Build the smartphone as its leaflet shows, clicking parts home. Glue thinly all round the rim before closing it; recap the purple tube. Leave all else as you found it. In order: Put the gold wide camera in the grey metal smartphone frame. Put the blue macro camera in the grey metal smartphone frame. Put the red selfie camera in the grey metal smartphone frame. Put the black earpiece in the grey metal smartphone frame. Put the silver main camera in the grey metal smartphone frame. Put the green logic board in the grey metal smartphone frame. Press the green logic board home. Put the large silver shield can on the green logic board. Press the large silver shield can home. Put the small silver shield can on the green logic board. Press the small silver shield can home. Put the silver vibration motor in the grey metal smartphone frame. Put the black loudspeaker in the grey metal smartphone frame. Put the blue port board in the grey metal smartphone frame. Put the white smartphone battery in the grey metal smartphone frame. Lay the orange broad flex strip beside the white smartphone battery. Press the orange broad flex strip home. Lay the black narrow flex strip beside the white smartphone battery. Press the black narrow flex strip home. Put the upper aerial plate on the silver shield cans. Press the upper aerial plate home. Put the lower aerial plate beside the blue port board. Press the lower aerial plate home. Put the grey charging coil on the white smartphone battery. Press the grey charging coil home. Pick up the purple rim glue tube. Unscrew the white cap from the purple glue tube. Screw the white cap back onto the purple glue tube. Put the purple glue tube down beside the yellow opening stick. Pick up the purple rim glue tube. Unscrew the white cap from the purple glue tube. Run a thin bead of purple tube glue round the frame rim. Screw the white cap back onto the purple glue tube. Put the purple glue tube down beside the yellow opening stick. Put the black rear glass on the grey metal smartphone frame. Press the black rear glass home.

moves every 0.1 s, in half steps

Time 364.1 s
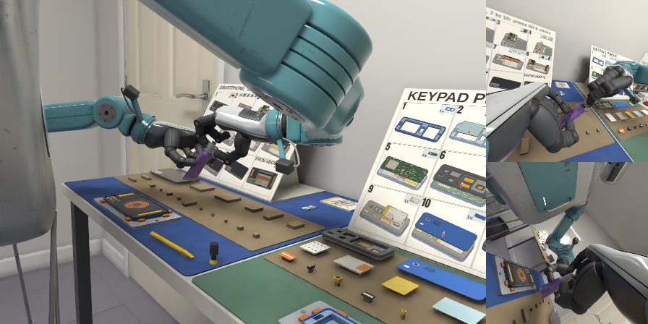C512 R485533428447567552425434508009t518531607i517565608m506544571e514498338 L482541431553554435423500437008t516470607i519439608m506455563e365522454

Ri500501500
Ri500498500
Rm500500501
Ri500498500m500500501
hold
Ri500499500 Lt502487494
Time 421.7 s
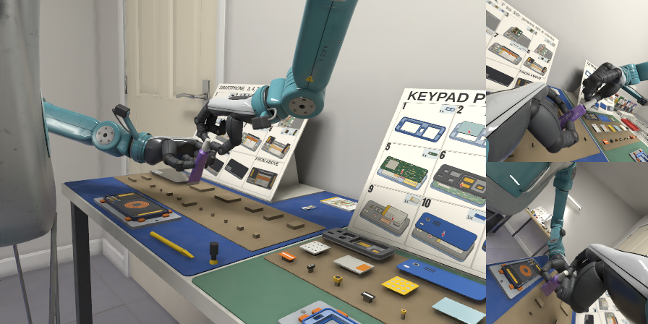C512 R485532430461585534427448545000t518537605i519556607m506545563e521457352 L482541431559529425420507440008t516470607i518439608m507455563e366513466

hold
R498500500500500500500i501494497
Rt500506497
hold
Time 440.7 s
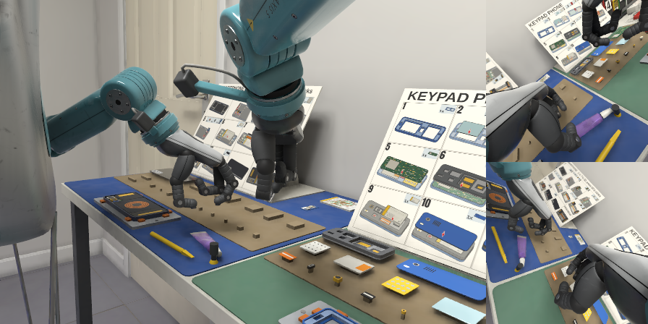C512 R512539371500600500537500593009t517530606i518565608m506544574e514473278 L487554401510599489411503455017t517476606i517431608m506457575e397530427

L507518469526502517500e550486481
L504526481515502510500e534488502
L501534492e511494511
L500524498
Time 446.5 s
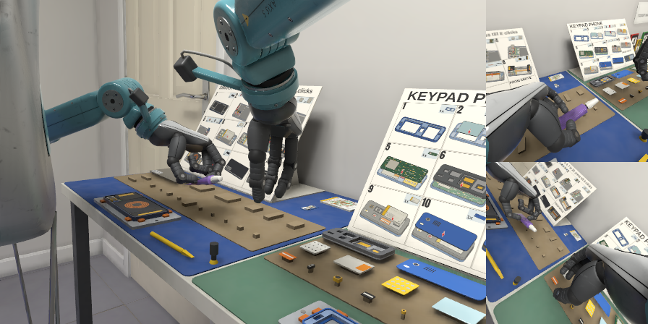C512 R510536376491600501553504585027t515524625i524567626m506567625e516475282 L483547421535581453418503443009t518471607i518438608m506456563e378529442

R493482531502534516500t501512497i499494498m500494498 L489480549468492481500
R493482531502534516500t500501500i500499500m500499500 L491482545470492481500
R491482531502534516500t500506499i499496499m500497499e518508542 L492486541474492483500
R491482531502534516500t499496501i500503501m500503501 L493490531479494488500
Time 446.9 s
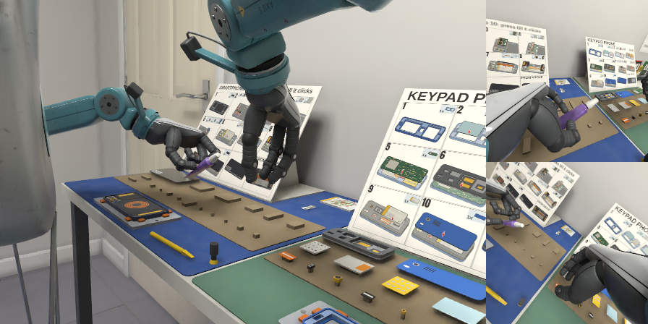C512 R508532382481598506572510569018t516530623i523563625m506564624e519478290 L482542429548565440422501438009t518471607i518438608m506456563e369526447

R491482531502534516500 L496492523485496492500
R491482531502534516500 L497496512491496495500
R491482529502534516500
R491482529500534516500
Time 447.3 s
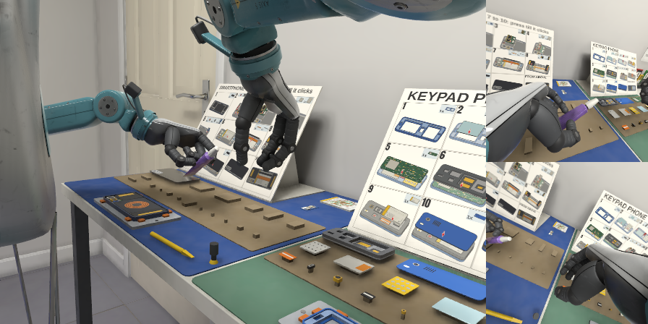C512 R505528389471595513585519549024t515527624i523566626m506566625e522480299 L481542431551560438423500436009t518471607i518438608m506456563e366525448

R491482529500534516500
R491482531502534516500
R491482531502534516500
R491482531502534516500
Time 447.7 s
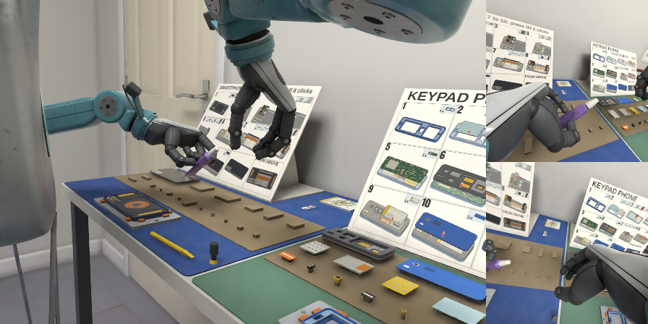C512 R503524396464591522592529527024t515527624i523566626m506566625e523482309 L481542431551560438423500436009t518471607i518438608m506456563e366525448

R491484529502534516500
R489484529502534516500
R489484529502534516500
R489482529502534516500
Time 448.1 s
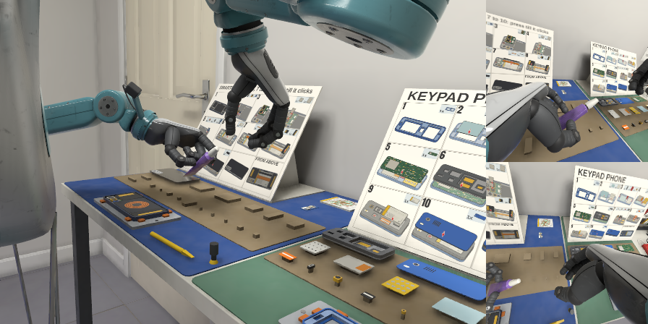C512 R501521402461586532592540505024t515527624i523566626m506566625e524484318 L481542431551560438423500436009t518471607i518438608m506456563e366525448

R489482529502534516500
R489484529502534516500
R489486531502534516500
R487490530502534518500e496496539
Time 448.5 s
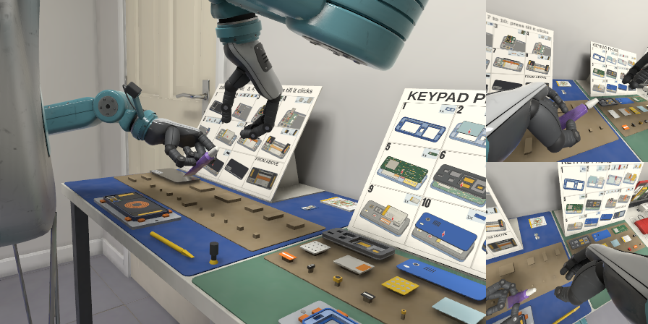C512 R498517409460581543584551483024t515527624i523566626m506566625e523485327 L481542431551560438423500436009t518471607i518438608m506456563e366525448

R483496530502532516500e498488536
R472512543501520510500e491498551
R462526556
R463528552
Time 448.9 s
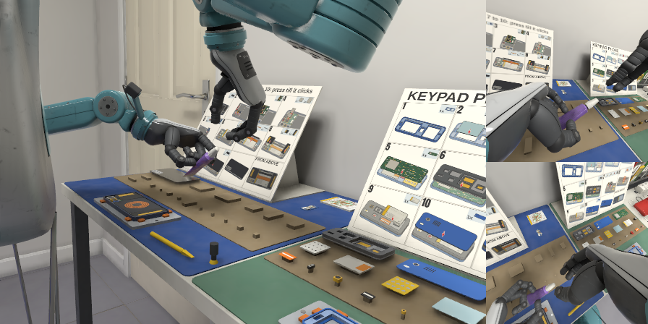C512 R492520419460578548578556473024t515527624i523566626m506566625e521485337 L481542431551560438423500436009t518471607i518438608m506456563e366525448

R473522535
R488512515
R494504505
hold
hold
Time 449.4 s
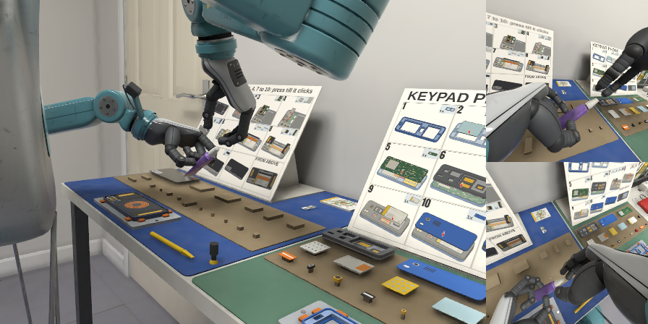C512 R489522422461578548579556473024t515527624i523566626m506566625e519487342 L481542431551560438423500436009t518471607i518438608m506456563e366525448

hold
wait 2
R502504500502496498500 L500502500489502491500t500491495i501509496
R502508500503492494500 L500504500478502480500t500486492i502513493
R500506500504494496500 L498506502473502475500
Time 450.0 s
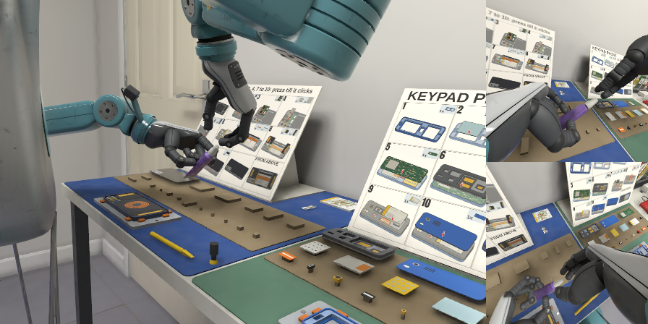C512 R490523422461579548580555476024t515527624i523566626m506566625e519487342 L482542431554552433422500437009t518470607i518437608m506456563e364524449

R500502500 L498504502475502476500t501485492i503515492
L498502504484500486500m500499500
hold
hold
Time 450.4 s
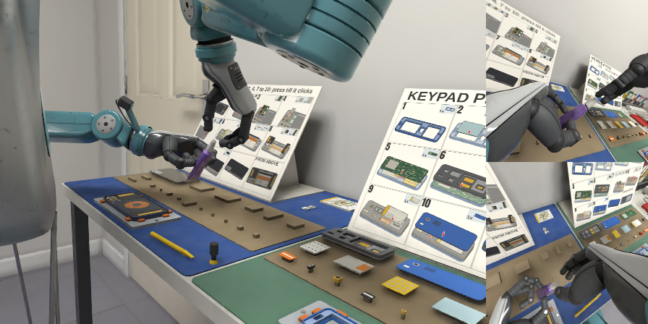C512 R490523422461578548581554477024t515527624i523566626m506566625e519487341 L482541431559537428422502437009t519470607i518437608m506455563e362522453

hold
hold
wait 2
R504496500496500504500
R508494499493500511500
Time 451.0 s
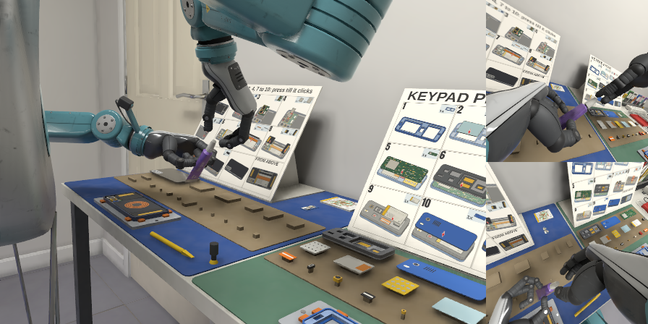C512 R490523422460578547580555477024t515527624i523566626m506566625e519487341 L482542431558537428422502438009t519470607i518437608m506455563e362522453

hold
hold
hold
R500498500509486491500i500499500
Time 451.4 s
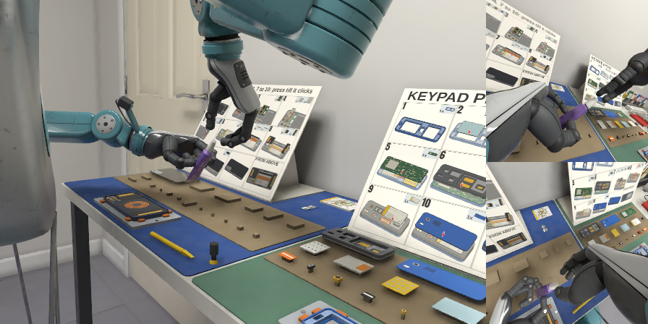C512 R491523421457578546578557476024t515527624i523566626m506566625e519487341 L482542431558537428422502438009t519470607i518437608m506455563e362522453

R500500500518468480500t501507499i500496499m500497499
R500500500527448469500t500501500i500498500m500498500
R500500500536434462500t501505499i500497499m500498499
R500500498540426458500t501512497i499493498m500494498
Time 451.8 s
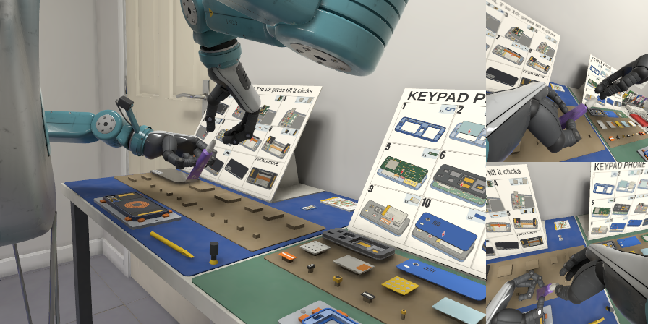C512 R491522422457578546590541514019t515530624i523564625m506564625e522486332 L481542431558537428422502438009t519470607i518437608m506455563e362522453

R498502496542424455500t500501500i500499500m500499500
R498502498542424455500t500505499i500498500m500497500
R500500498542424455500t499492502i501505501m500503502
R502500498544424455500
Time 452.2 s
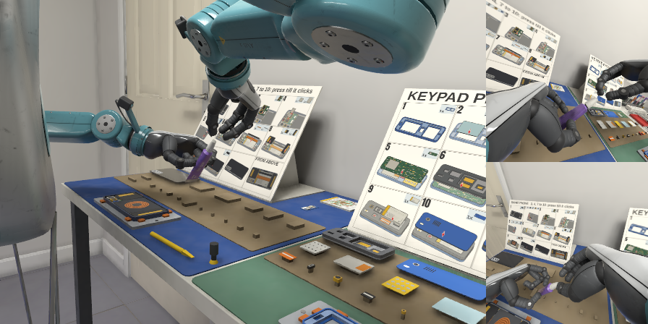C512 R490523421457578545574502568011t516535623i523561625m506561624e523486316 L482541431558537428422502438009t519470607i518437608m506455563e362522453

R502502498544424457500m500503501
R500504498542424457500e505474471
R500502498540426458500
R502498502538434462500
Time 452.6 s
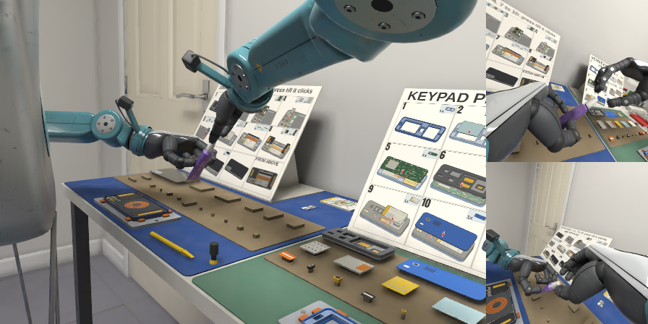C512 R490523421457578545523461589020t515529624i524564625m506564625e525479310 L482541431558537428422502438009t519470607i518437608m506455563e362522453

R506496503535442466500
R506498501532442464500e515416569
R504500500536434460500
R502500500538426458500
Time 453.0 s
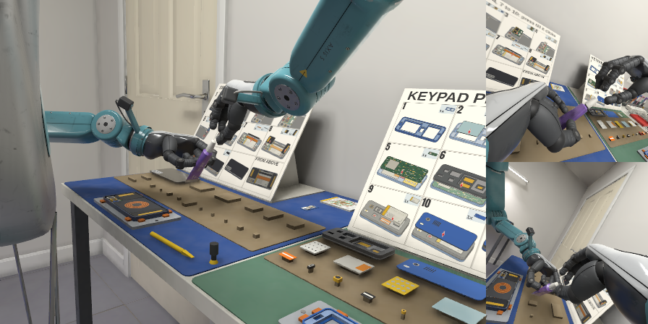C512 R491523421458578547472440575020t515529624i524564625m506564625e528463323 L482542431558537428422502437009t519470607i518437608m506455563e362522453

R500502498538424456500 Lt499485492i503516492
R500502500536430460500
R500500502529444467500
R498500502520462478500
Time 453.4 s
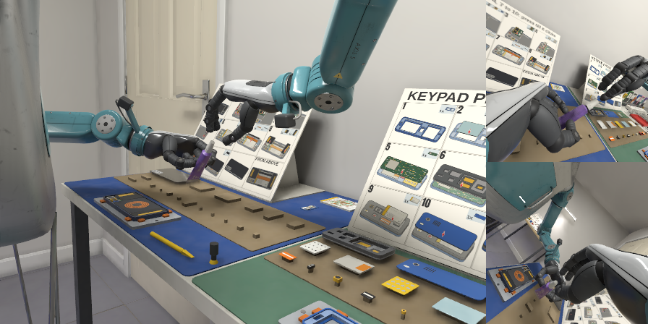C512 R491523421457578546427440533020t515529624i524564625m506564625e526460336 L482542431558537428422502437009t517470607i518437609m506455563e362522453

R498500500509480489500
R500500500
R500500500500500500500
R500500500
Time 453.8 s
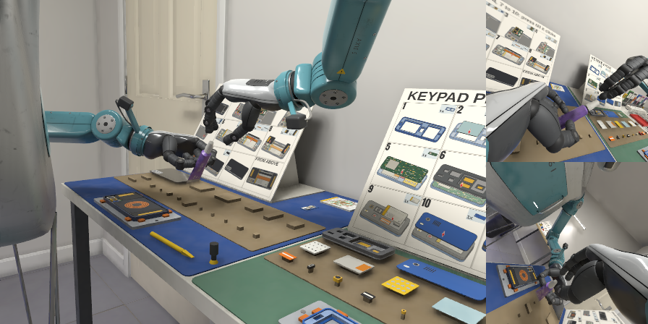C512 R491523421457578546421443524020t515529624i524564625m506564625e525458339 L482542431558537428422502438009t517470607i518437609m506455563e362522453

hold
hold
hold
R492510499508508497500
R486522497515514494500
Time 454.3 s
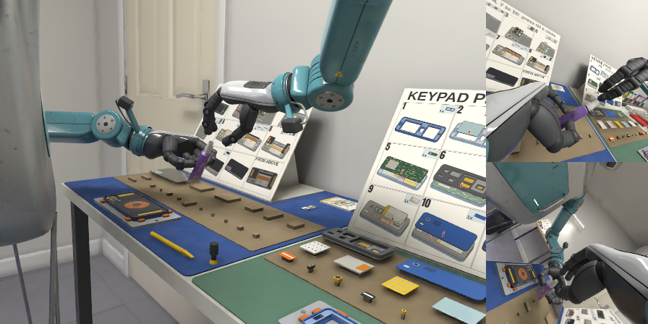C512 R490524421460577550422443525020t515529624i524564625m506564625e526459338 L482542431558537428422502438009t517470607i518437609m506455563e362522453

R482526502512512497500
R485524512
R488522517502500500500
R490520515
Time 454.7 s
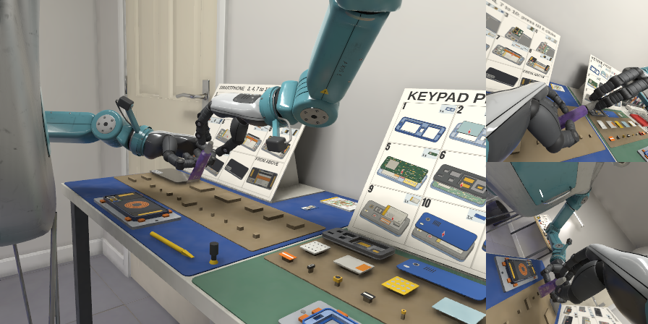C512 R487529423462575554422443525020t515529624i524564625m506564625e526464337 L482542431558537428422502438009t517470607i518437609m506455563e362522453

R493512509
hold
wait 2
Rt500505500i500496500m500495500
Lt502486493i503516490
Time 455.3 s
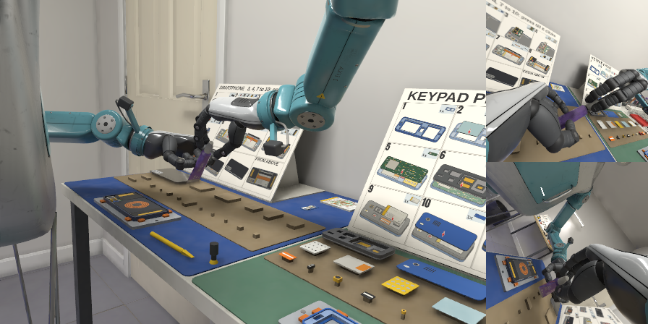C512 R487530424462575554422443525019t515530624i524564625m506564625e525466338 L482542431558537428422502438009t517470607i518437609m506455563e362522453

Rm500495500
Rt500504500i500496500m500495500
Rt500503500i500496500m500495500
Rt500503500i500496500m500494499
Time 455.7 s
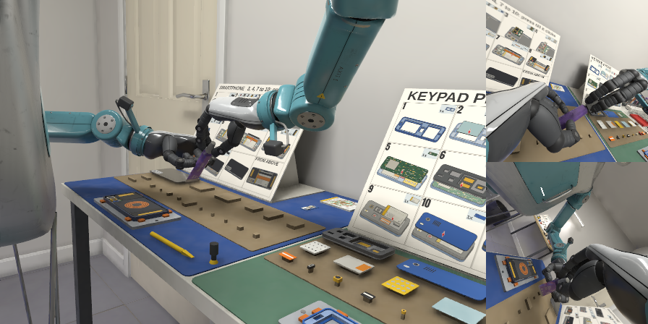C512 R487530424462575554422443525008t515535624i524559625m506557626e525466338 L482542431558537428422502438009t518470607i518438609m506455563e362522453

Rt500499500i500496500m500500499
R500502500i500496500
Ri500496500
Ri500495500
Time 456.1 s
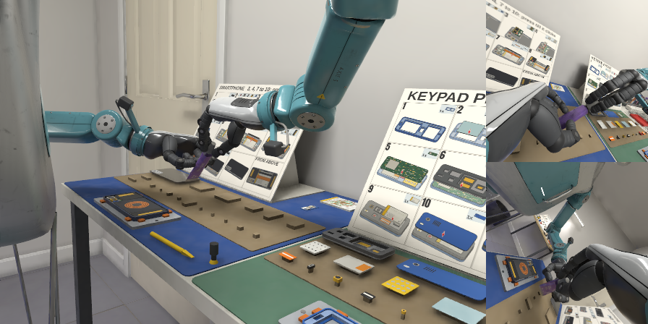C512 R487530424462575554422443525007t515534624i524554625m506557625e525466338 L482542431558537428422502438009t518470607i518438609m506455563e362522453

Rt500505499i499499499m500498499
Rt501511497i498497498m500495498
hold
Rt501511497i499496498m500495498
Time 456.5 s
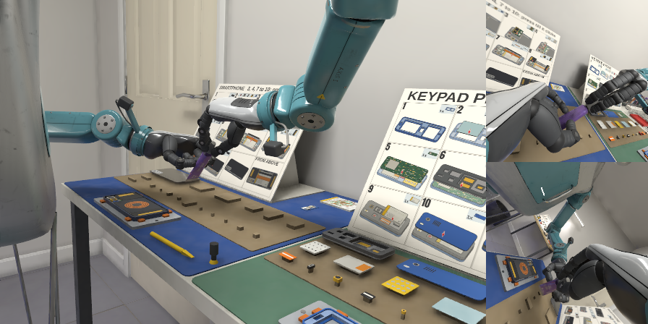C512 R487530424462575554422443525003t515537624i523553625m506557625e525466338 L482541431558537428422502438009t518470607i518438609m506455563e362522453

Ri499495498m499494498
hold
hold
Rt501512496i499494498m500494497
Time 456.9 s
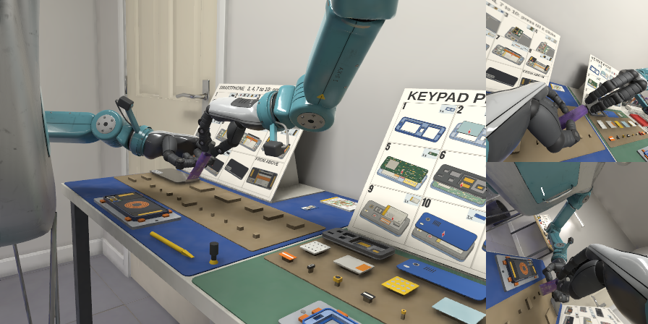C512 R487530424462575554422443525002t515537624i523553625m506556625e525466338 L482542431558537428422502438009t518470607i518438609m506455563e362522453

Rt502518493i498491497m500492496
Ri498491496
Rt502519492i498490496m500490495
hold
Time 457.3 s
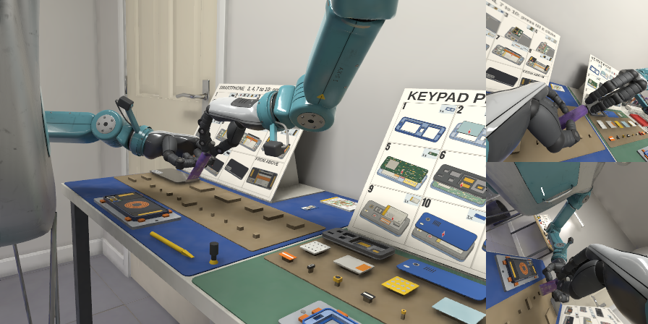C512 R487530424462575555422443525001t516538624i524552625m506556625e525466338 L482542431558537428422502438009t518470607i518438609m506455563e362522453

hold
Lt500492496i501508496
Lt501500500i500500501
Lt500501500i500499500
